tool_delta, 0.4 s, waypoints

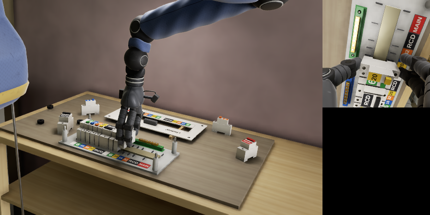R -62 521 1176, -1 100 0, -28 0 -96, 70, tips 0 -39 178, 15 56 178, -15 53 179. Base. Camera 598, 3 33 94, 100 -8 0

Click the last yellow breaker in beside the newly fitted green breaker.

R496500516500500500485t500518496i500500500m500474497 B500500500
